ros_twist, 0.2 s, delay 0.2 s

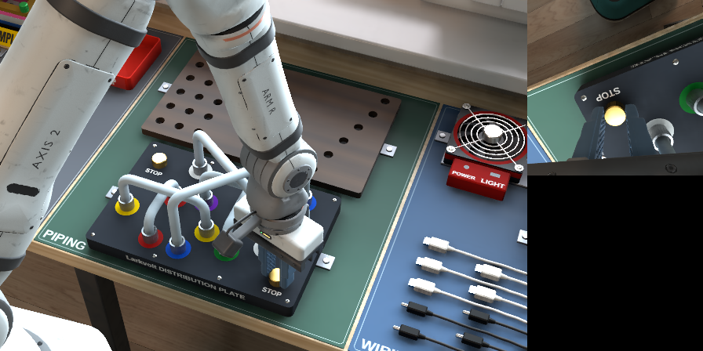R 370 -244 31, 0 0 -100, 41 91 0, 21. Camera -251 -409 939, 64 19 -74, 27 -96 -1

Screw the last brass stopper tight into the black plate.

twist: {linear: {x: 0.001, y: -0.001, z: -0.002}, angular: {x: 0.01, y: -0.01, z: 0.01}}
gripper: {position: 0.036}
